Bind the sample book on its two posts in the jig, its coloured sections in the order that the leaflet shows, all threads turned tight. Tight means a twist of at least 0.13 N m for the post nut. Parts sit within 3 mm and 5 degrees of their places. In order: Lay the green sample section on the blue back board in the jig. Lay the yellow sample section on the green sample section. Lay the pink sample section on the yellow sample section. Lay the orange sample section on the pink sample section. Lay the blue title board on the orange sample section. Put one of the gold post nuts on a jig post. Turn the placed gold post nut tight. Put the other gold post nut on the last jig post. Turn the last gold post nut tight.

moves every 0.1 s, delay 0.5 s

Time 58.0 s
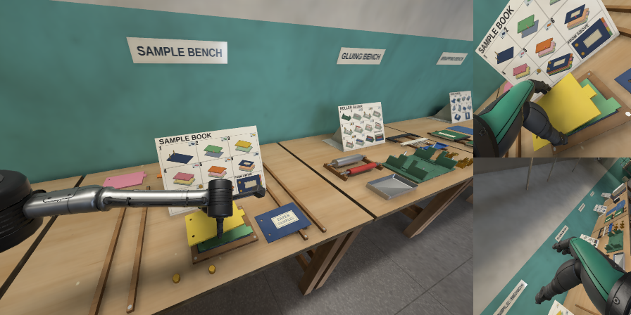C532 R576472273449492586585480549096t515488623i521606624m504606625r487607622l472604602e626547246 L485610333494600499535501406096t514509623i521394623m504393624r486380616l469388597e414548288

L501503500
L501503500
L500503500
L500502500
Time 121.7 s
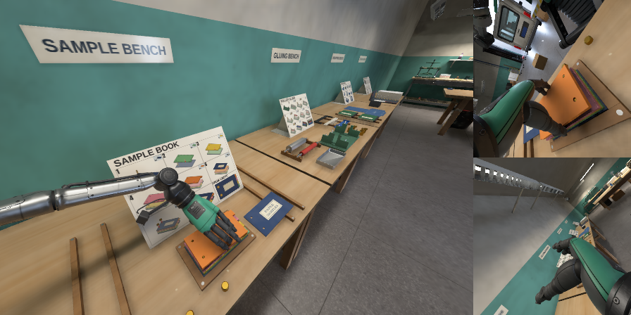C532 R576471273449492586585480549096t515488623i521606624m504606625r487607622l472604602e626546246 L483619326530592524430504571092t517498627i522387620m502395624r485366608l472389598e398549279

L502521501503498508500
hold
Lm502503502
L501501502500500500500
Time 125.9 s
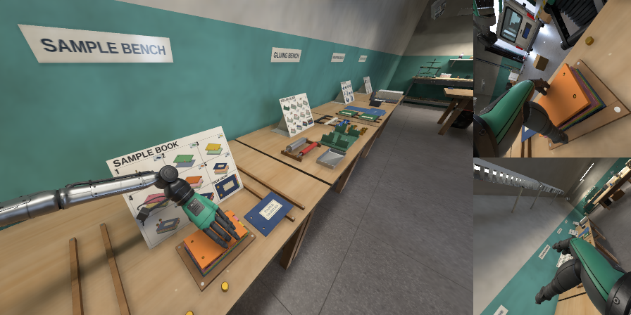C532 R576471273449492586585480549096t515488623i521606624m504606625r487607622l472604602e626546245 L482619327529594520430507571096t515509624i522386618m502394624r485366608l472389598e399550279

L502500495495502508500r501508503l500501501
L502504495496501507500t500502499
L501507496497501506500
L500508498e508499505
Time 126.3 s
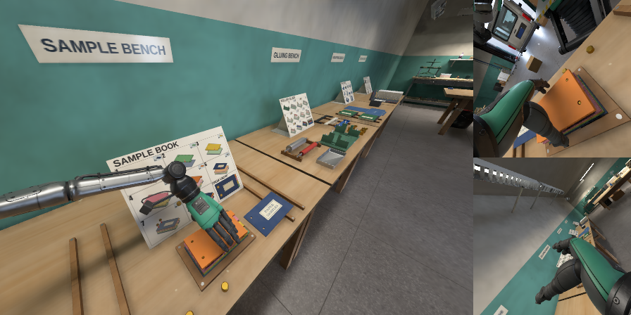C532 R576471273449492586585480549096t515488623i521606624m504606625r487607622l472604602e626546245 L483618324519597514431503572096t515515621i522384618m503389622r486372612l472389597e403547282

L500509500
L500507500500500500500r500501500
L500504500
hold
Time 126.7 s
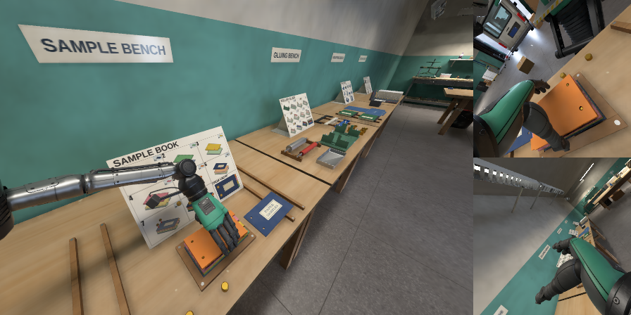C532 R576471273449492586585480549096t515488623i521606624m504606625r487607622l472604602e626546245 L484618322508599507433500574096t515518619i521386620m504387621r487384617l472389597e408546285

hold
hold
L499499501
L498499501
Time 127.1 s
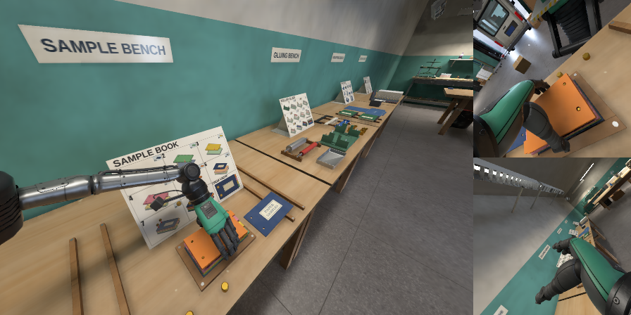C532 R576472273449492586585480549096t515488623i521606624m504606625r487607622l472604602e626546245 L484622321504600506433499574096t515519619i521387620m504387621r487385617l472389598e410546287

L498498501
L498498501
L499499502
L499500502
L499500501
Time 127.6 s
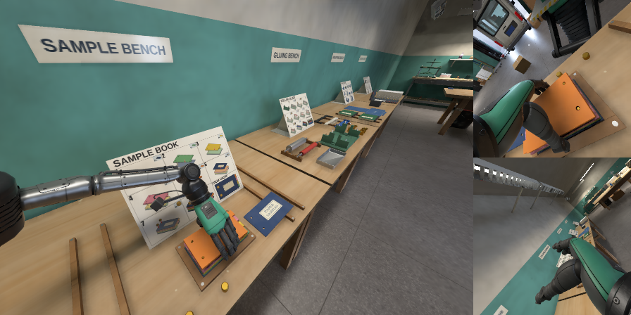C532 R576472273449492586585480549096t515488623i521606624m504606625r487607622l472604602e626546245 L483622322504600506433499574096t515519619i521387620m504387621r487386617l472389598e410546287

hold
L499500501
Li500501500
hold
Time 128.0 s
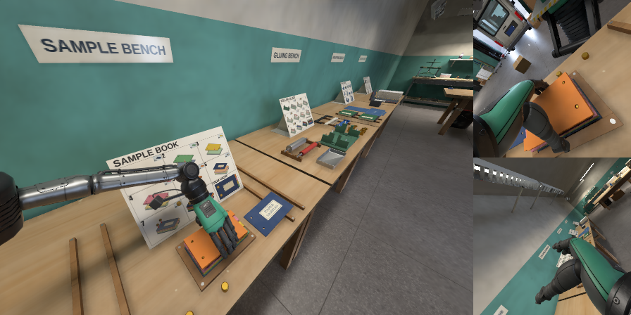C532 R576472273449492586585480549096t515488623i521606624m504606625r487607622l472604602e626546245 L483621322504600506433499574096t515519619i521387620m504387621r487386617l472389598e410546286

Li501501501
hold
hold
hold
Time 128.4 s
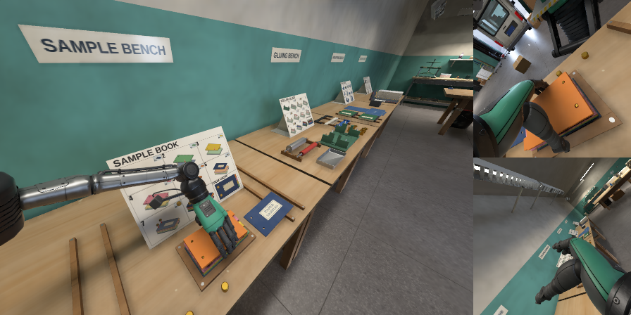C532 R576472273449492586585480549096t515488623i521606624m504606625r487607622l472604602e626546245 L482621323504600506433499574096t515519619i521386620m504387621r487386617l472389598e410546286

L499500500i500502500
hold
L499500501
hold
L499499501
Li499501501
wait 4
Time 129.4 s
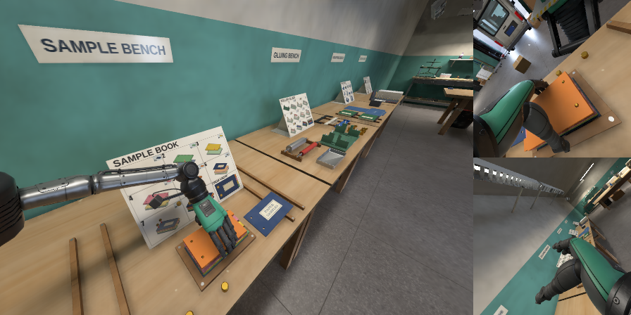C532 R576472273449492586585480549096t515488623i521606624m504606625r487607622l472604602e626546245 L482621323504600506433499574096t515519619i521387620m504387621r487386617l472389598e410546287

L501500499
L502500497i501502501
L503500496
L503500496i501500500
L503500497i500499499
L503500498
hold
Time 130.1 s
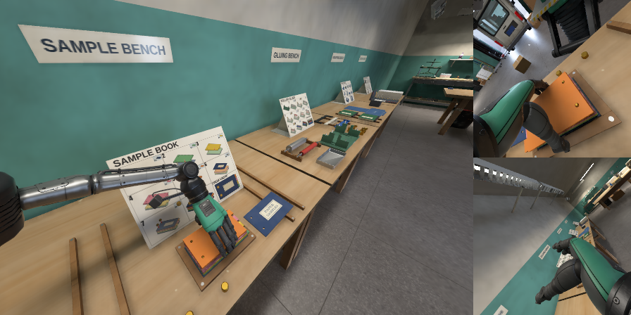C532 R576472273449492586585480549096t515488623i521606624m504606625r487607622l472604602e626546245 L482621323504600506433499574096t515519619i520387620m504387621r487386617l472389598e410546286

L502499499
L502499499
hold
L501500500
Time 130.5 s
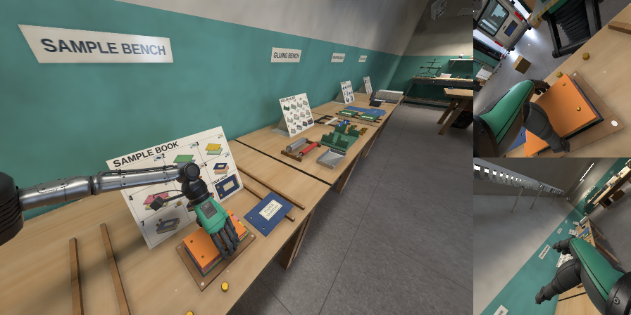C532 R576472273449492586585480549096t515488623i521606624m504606625r487607622l472604602e626546245 L483621321504600506433499574096t515519619i521388620m504387621r487386617l472389598e410546286

L502500500
hold
L501500499
hold
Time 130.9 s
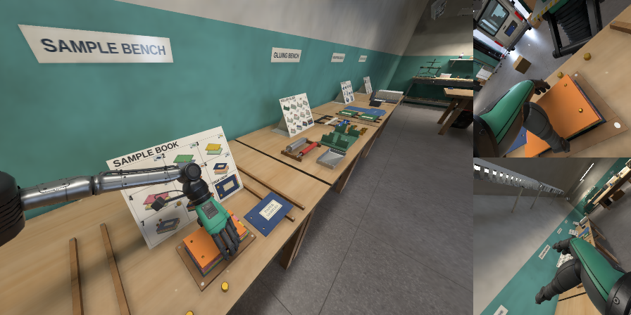C532 R576472273449492586585480549096t515488623i521606624m504606625r487607622l472604602e626546245 L484621321504600506433499574096t515520619i521387620m504387621r487386617l472389598e410546287

hold
hold
L500493501t500502499i500498499m500497499r500498499l500498498
L500485502
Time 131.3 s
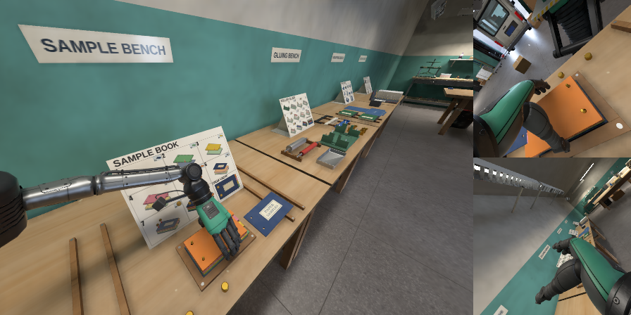C532 R576472273449492586585480549096t515488623i521606624m504606625r487607622l472604602e626546245 L485621321504600506433499574096t515520619i521387620m504387621r487386617l472389598e411546287

L502477505500502499500i500498499e501489501
L505474510501504497500e506489504
L512477519502508495500e516495508
L519483527503511493500e528502512
L520489528503511493500e532505513
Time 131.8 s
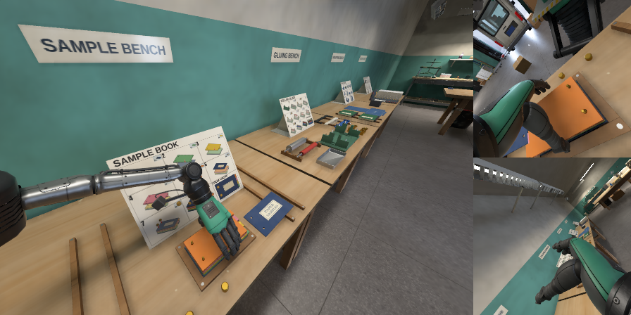C532 R576472273449492586585480549096t515488623i521606624m504606625r487607622l472604602e626546245 L485620321504600506433499574096t515520618i521387619m504386621r487385617l472389598e410546287

L518493524503509494500
L513496517503507495500
L509496513502505497500
L505498508502503498500
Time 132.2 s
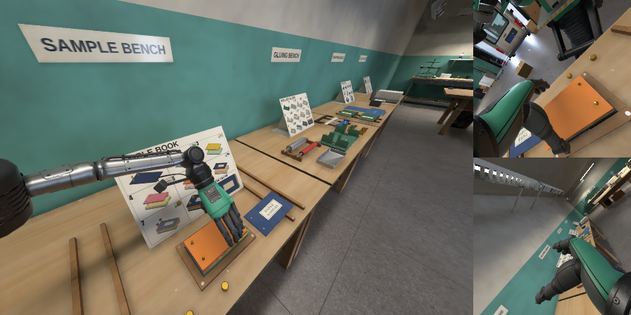C532 R576471273449492586585480549096t515488623i521606624m504606625r487607622l472604602e626546245 L489610327510599507440501580096t515522618i521385619m504384620r487384616l473390598e413543288

L504499504501502499500
hold
hold
hold
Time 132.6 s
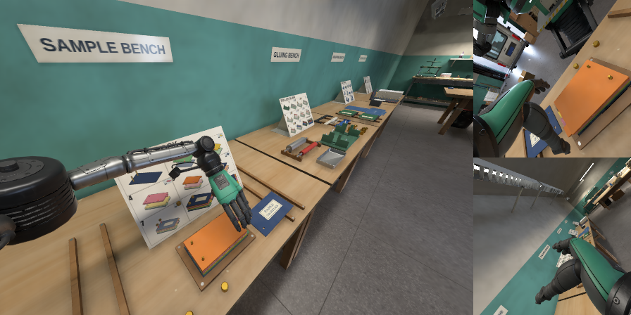C532 R576471273449492586585480549096t515488623i521606624m504606625r487607622l472604602e626546245 L496607336520598508450503587096t515522618i521385619m504384620r487384616l473390598e425545292

B500498501
B501492504
B502482508
B502472513
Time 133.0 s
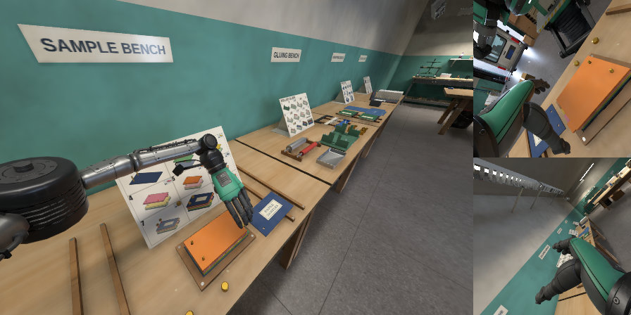C532 R576471273449492586585480549096t515488623i521606624m504606625r487607622l472604602e626546245 L497607338521597508452503588096t515522618i521385619m504384620r487384616l473390598e429546293

B503464517
B504457521
B505451524
B505447526
B506444527
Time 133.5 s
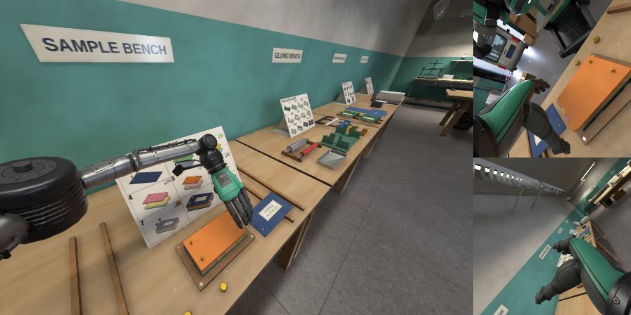C532 R575471273449492586585480549096t515488623i521606624m504606625r487607622l472604602e628546245 L498607338522597509452503588096t515522618i521385619m504384620r487384616l473390598e430546294

B506443527
B506443527
B505446526
B505450524
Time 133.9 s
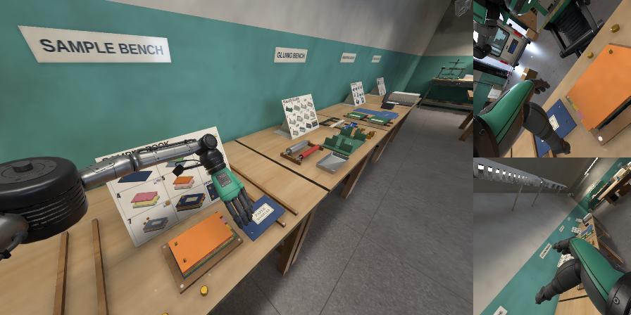C532 R576471273449492586585480548096t515488623i521606624m504606625r487607622l472604602e626546245 L497607338521597509452503588096t515522618i521385619m504384620r487384616l473390598e429546293

B504456521
B503462518
B502471514
B502480510
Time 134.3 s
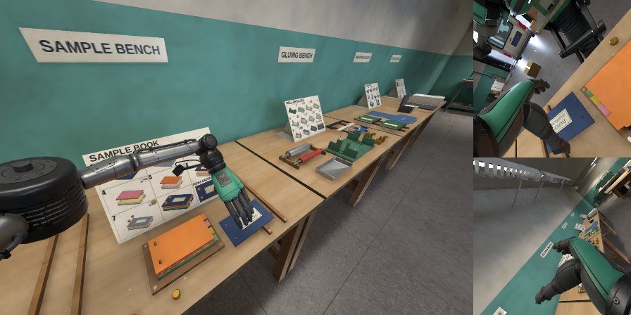C532 R576471273449492586585480549096t515488623i521606624m504606625r487607622l472604602e626546245 L497607338521597509452503588096t515522618i521385619m504384620r487384616l473390598e428545293

B501490505
hold
hold
hold
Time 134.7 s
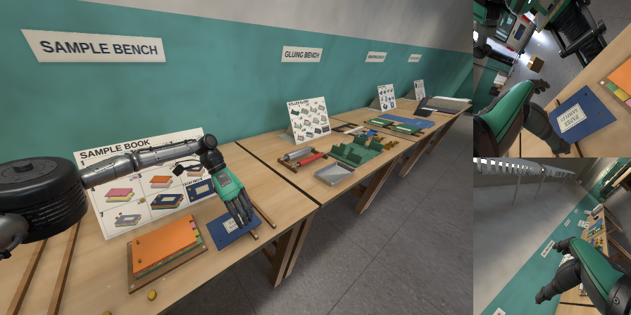C532 R576472273449492586585481549096t515488623i521606624m504606625r487607622l472604602e625546245 L497607338521597508452503588096t515522618i521385619m504384620r487384616l473390598e428545293

hold
hold
hold
hold
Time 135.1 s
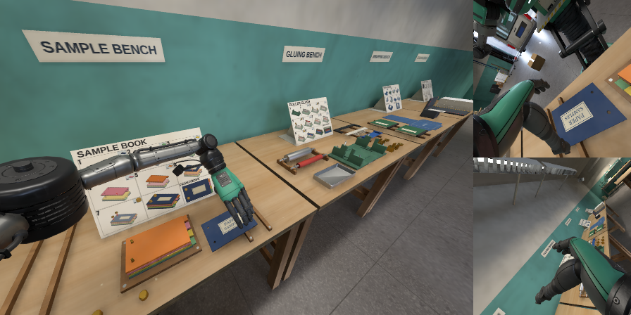C532 R576472273449492586585481549096t515488623i521606624m504606625r487607622l472604602e625546245 L497607338521597508452503588096t515522618i521385619m504384620r487384616l473390598e428545293

L498504500
L497508500
L496514500
L495518500
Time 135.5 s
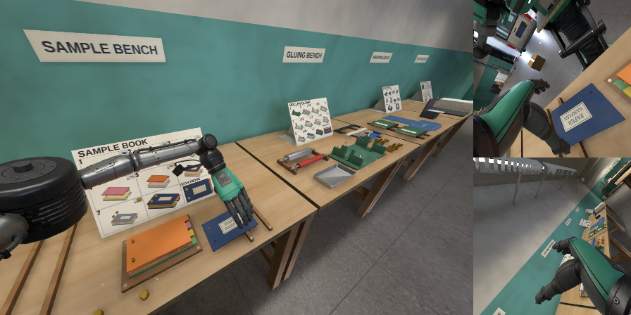C532 R576471273449492586585480549096t515488623i521606624m504606625r487607622l472604602e626546245 L497607338521597509452503588096t515522618i521385619m504384620r487384616l473390598e428545293

L494524500
L493526501
L496523501
L499517500501500501500e504505500
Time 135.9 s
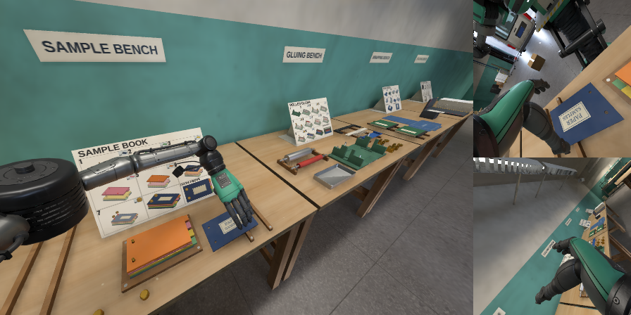C532 R576471273449492586585480549096t515488623i521606624m504606625r487607622l472604602e626546245 L497609338521597508452503588096t515522618i521385619m504384620r487384616l473390598e429546293

L500511500e504501501
L500506501
L500504500
hold
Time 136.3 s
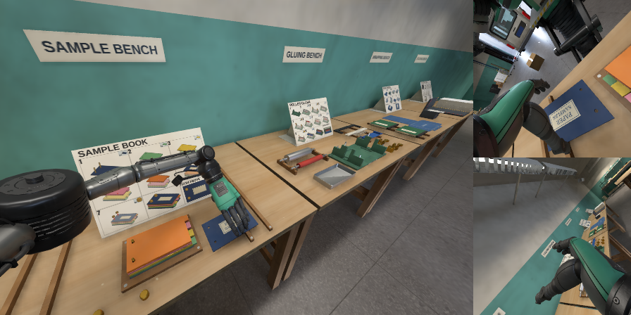C532 R576471273449492586585480549096t515488623i521606624m504606625r487607622l472604602e626546245 L494618338521597508452503588096t515522618i521385619m504384620r487384616l473390598e429551293

L500500500
hold
hold
hold
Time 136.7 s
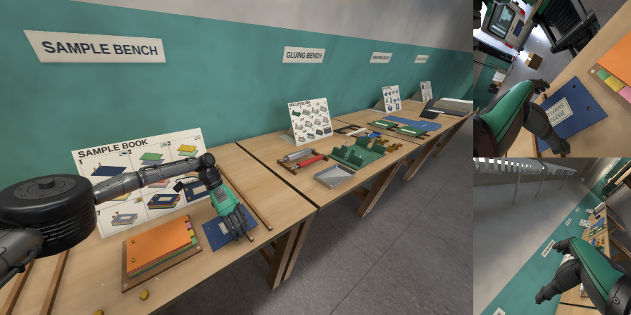C532 R576472273449492586585480549096t515488623i521606624m504606625r487607622l472604602e626546245 L494624338520597509452502588096t515522618i521385619m504384620r487384616l473390598e430553293

L500501500
L500503500500501499500
L501505500
L501506500499500499500
L501506500
L500506500
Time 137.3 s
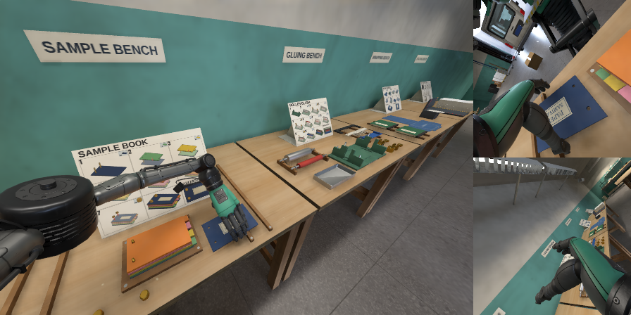C532 R576472273449492586585480549096t515488623i521606624m504606625r487607622l472604602e626546245 L494624338520597509452502588096t515522618i521385619m504384620r487384616l473390598e430554293

L500505500
L500505500
L501505500
hold
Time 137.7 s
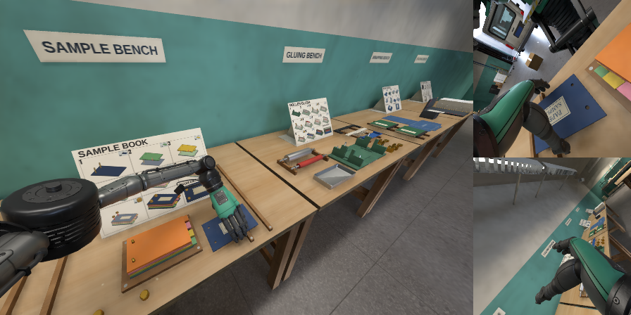C532 R576472273449492586585480549096t515488623i521606624m504606625r487607622l472604602e626546245 L494626338522597508453503588096t515522618i521385619m504384620r487384616l473390598e431555293

L500501500
hold
hold
Lt498502499i500505503m500506504
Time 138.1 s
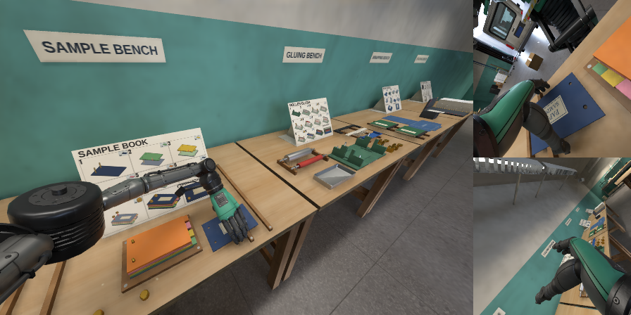C532 R576472273449492586585480549096t515488623i521606624m504606625r487607622l472604602e626546245 L495629338522597508453503588096t515522618i521385619m504384620r487384616l473390598e433557293

Lt498496503i500514505m500514503
Lt500487506i501514505m500514503
Lt501489505i502514504m499513502
Lt503483505i500507502m498506504
Lt504470507i499514502m496506503
Lt502473507m495506503
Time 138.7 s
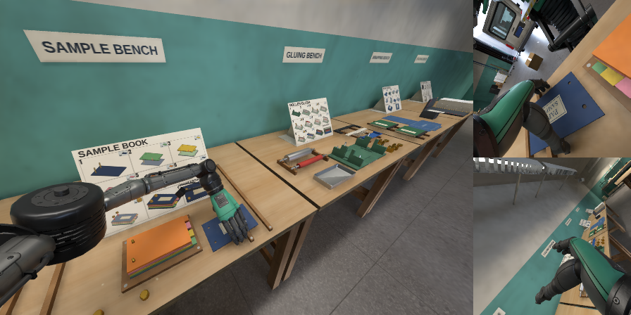C532 R576472273449492586585480549096t515488623i521606624m504606625r487607622l472604602e626546245 L495629338522597508453503588096t515522618i521386619m504385621r487384616l473390598e433557293

Lt500475506i500515502m495508503
Lt500476506i500516503m497509503
hold
Lm500508501
